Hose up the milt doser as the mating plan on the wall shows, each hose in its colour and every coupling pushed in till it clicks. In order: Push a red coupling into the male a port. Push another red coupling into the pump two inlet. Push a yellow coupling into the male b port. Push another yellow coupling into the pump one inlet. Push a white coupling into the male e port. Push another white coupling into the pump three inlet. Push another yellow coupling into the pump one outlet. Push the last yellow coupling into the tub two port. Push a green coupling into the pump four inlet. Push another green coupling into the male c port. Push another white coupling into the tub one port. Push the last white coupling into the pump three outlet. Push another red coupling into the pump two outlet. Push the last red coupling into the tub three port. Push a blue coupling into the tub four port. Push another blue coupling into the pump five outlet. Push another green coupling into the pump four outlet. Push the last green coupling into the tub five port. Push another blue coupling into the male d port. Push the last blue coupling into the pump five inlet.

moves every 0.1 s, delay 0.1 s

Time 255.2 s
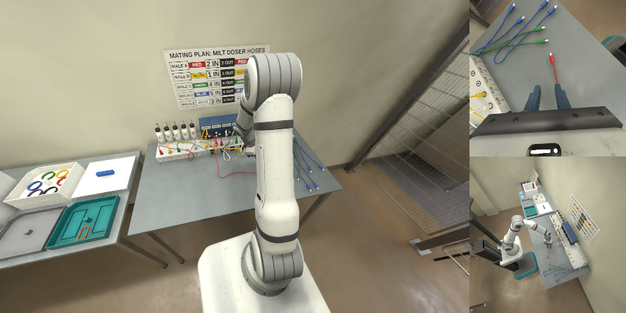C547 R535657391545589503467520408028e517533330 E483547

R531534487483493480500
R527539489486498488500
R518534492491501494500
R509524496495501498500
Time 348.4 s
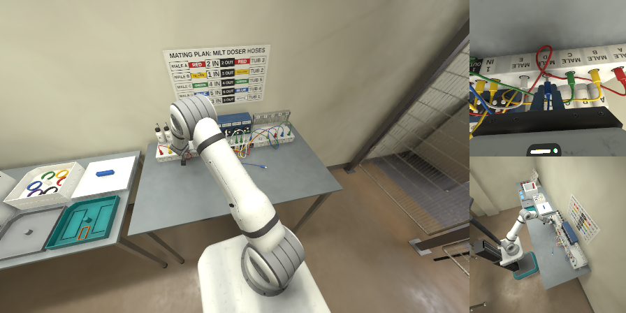C547 R426668425484569571402500478013e474557336 E483547

hold
hold
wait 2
R499500499
R499501498
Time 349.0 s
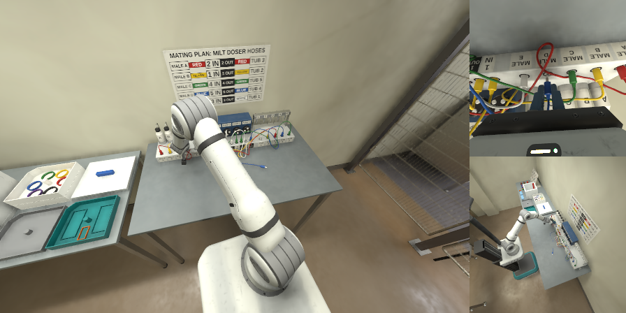C547 R426668426484569571402500478013e474558337 E483547

R499503498
R500505499
R500507500
R500507500
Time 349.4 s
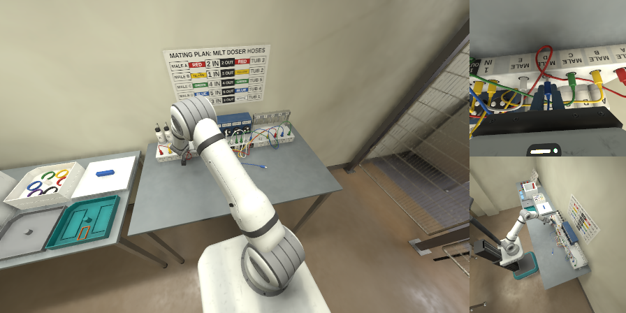C547 R426670426484569571402500478013e473559337 E483547

R500506500
R501507500499500499500
R501506500
R501506500
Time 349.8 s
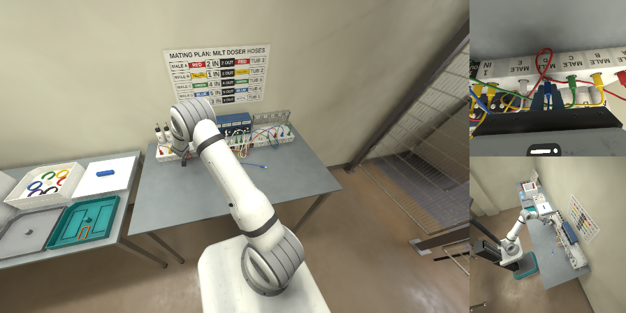C547 R426671426484568571402500478013e473560338 E483547

hold
hold
R501507500
R501510500
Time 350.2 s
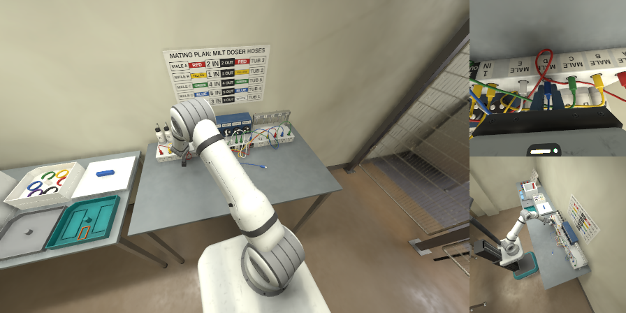C547 R426672426484568571402500478013e473560338 E483547

R501513499498500499500
R501515499
R501516499497500499500
R501512499497500499500
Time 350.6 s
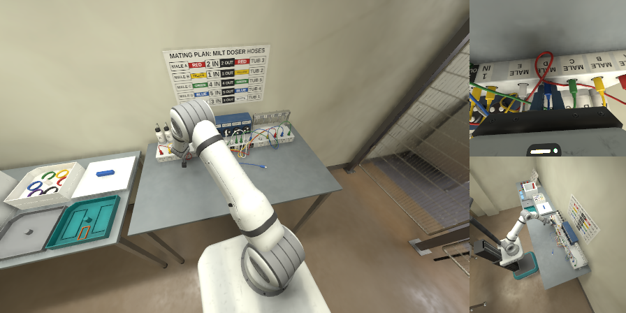C547 R425673426484568571402501478014e472561339 E483547

hold
hold
R501505500498500500500
R500499500499500500500
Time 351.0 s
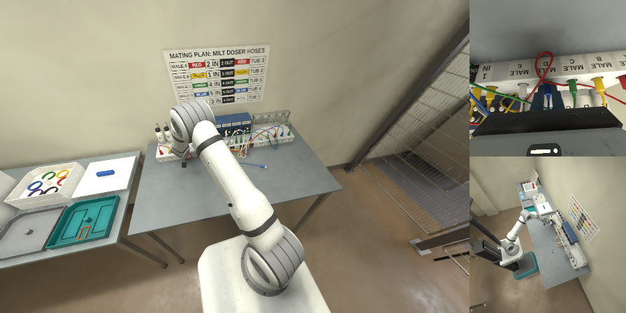C547 R425673426485568571402501478013e471561339 E483547

R500497500
R500497500500500501500
hold
hold
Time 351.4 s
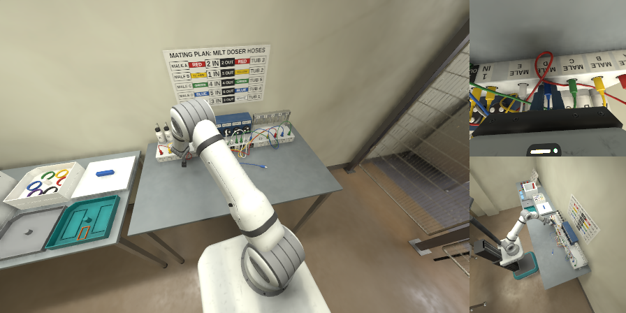C547 R426673426484569571402500478013e472561338 E483547

R500500500
R500503500501500500510
R500503500500500500509
hold
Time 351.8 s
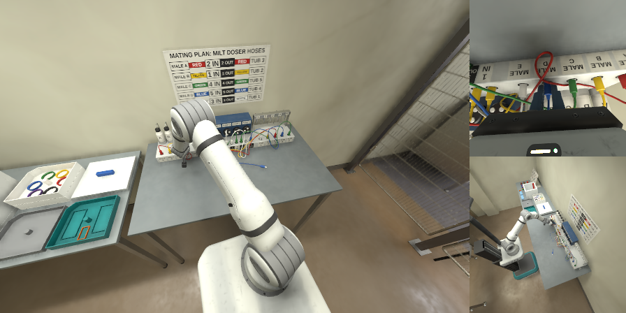C547 R425673426484568571402500478019e472561339 E483547

R500501500500500500500
hold
hold
hold
hold
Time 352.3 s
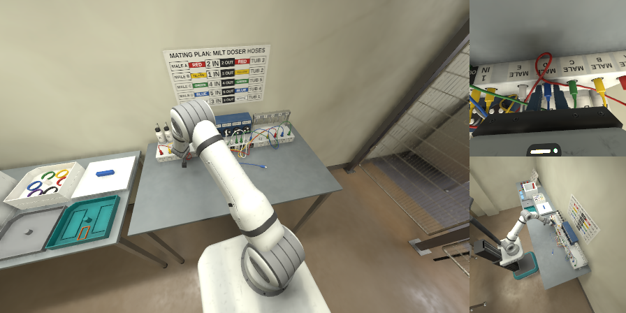C547 R425674426484569571402500478022e472561339 E483547

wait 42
R501498499
R503491491
R505481481500500500506
R507465473501499500500
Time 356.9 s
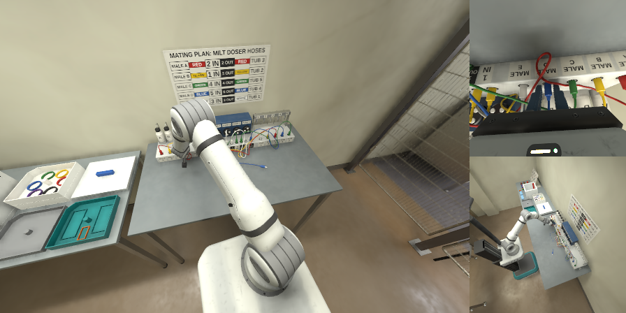C547 R426673425484569571402500478022e473560338 E483547

R512454470501498501500
R524452470500497501500
R538458473497495499500
R550470478492487495500
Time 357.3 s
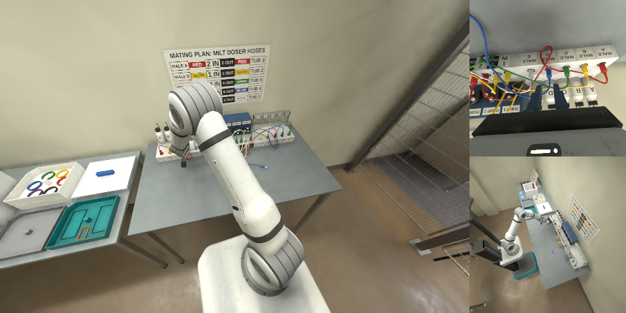C547 R432656413481568571403499475022e480544327 E483547

R555481484488481493500
R543491490490484494500
R525498495494490496500
R515502497496494497500
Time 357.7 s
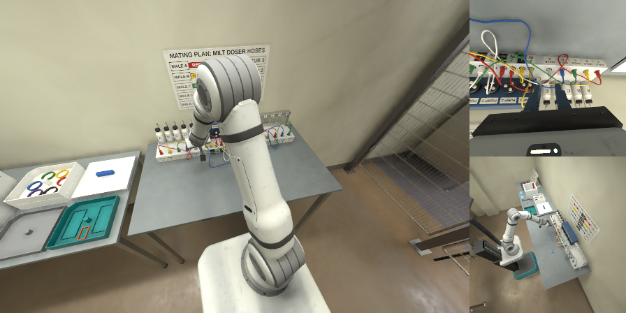C547 R450647406473577558410501456028e497531320 E483547

R514502499496496498500
R513500499497496499500
R511500499498495499500
R512501498498495499500
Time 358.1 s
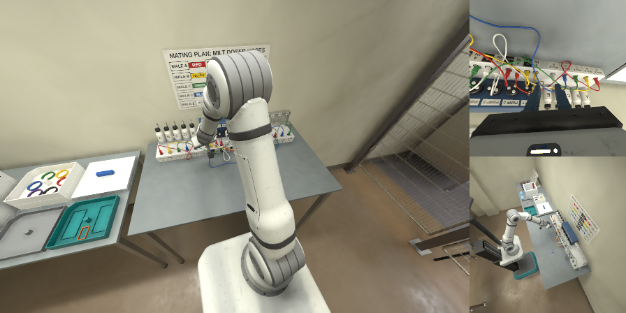C547 R456647405472581551414502450028e501530320 E483547

R513501498498495499500
R513500498497495499500
R512500498497495499500
R518501499496494497500
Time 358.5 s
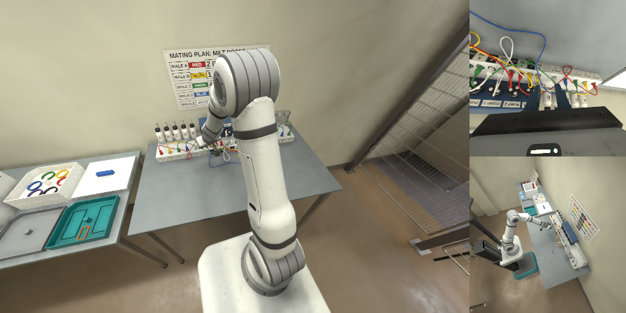C547 R461647405470583546417501444028e505530320 E483547

R537504497491487494500
R555506496486481489500
R563509496483480483500
R560512497482481478500
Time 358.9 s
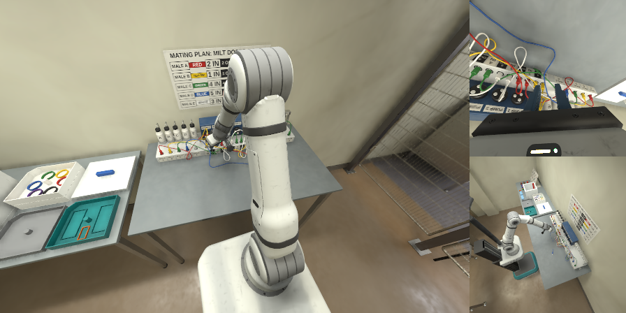C547 R475648404470590531429500430028e511529323 E483547

R554513498483483474500
R550513499485485472500
R546512499487486470500
R541512500488487468500
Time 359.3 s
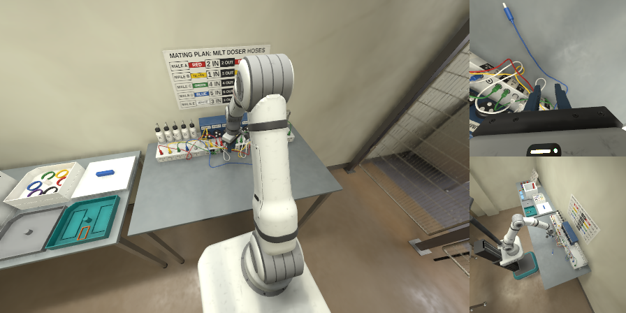C547 R498653403498600503449502414028e513534331 E483547

R537512501489488467500
R537514502489489467500
R541519501489491468500
R544526501490494471500
